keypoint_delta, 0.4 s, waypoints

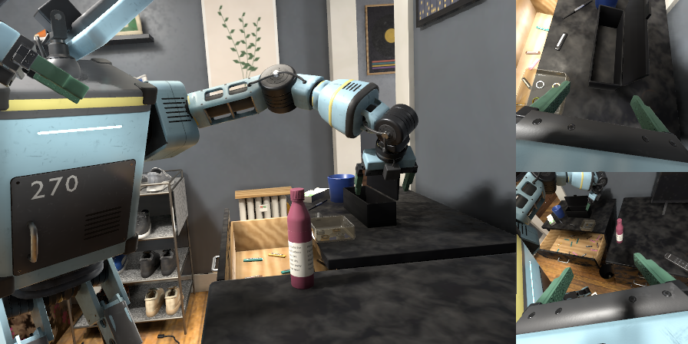R -280 -52 622, 70 61 37, 46 0 -89, 110. L 301 212 983, 2 79 62, 100 -1 -3, 110. Camera 1178, -1 15 99, 100 7 0

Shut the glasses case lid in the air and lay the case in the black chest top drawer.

R500500500500500500500500500 L516580531487487528487486507
